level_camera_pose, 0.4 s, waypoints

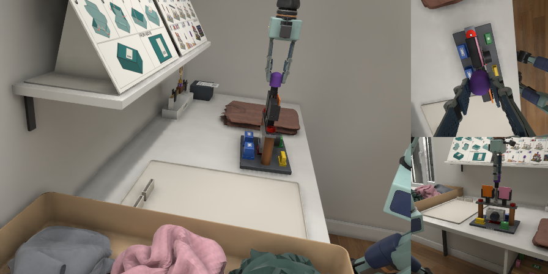R 258 236 1147, 0 100 0, 99 0 -10, 36. Base. Camera 530, 3 38 92, 100 -9 0
R565559537500600500599500490036 B500500500

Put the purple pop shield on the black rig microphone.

R564562537499600500599501490026 B500501500
